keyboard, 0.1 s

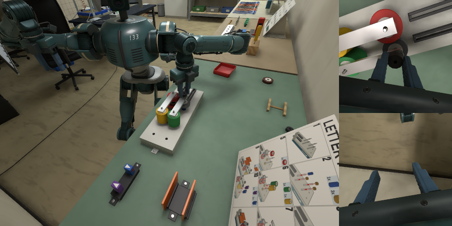R -516 300 611, 1 100 0, 100 -1 -9, 62. L 45 407 538, 0 100 0, 83 0 55, 27. Base. Camera 542, -3 70 71, 100 5 0

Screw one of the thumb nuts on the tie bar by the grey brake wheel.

L> e5 x26
